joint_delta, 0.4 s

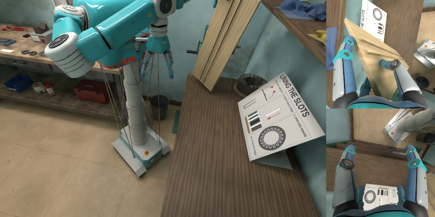R joints 81 41 -49 106 95 -111 -8, 402 -124 1282, 0 0 -100, 0 100 0, 126, tips 0 -73 123, 72 0 123, 0 72 123, -72 0 123. L joints 80 98 -31 124 105 -93 135, 374 343 1456, 57 -7 -82, -14 -99 -1, 3, tips 0 4 122, 75 0 122, 0 -12 123, -84 0 118. Torso joints 653. Base. Camera 804 -490 1605, -50 50 -71, 69 73 3

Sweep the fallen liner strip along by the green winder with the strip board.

R500501500502500500501500t500500500i500500500m500500500r500500500 L493559505502507471523497t500478482i500500500m500535470r500500500 B500500500
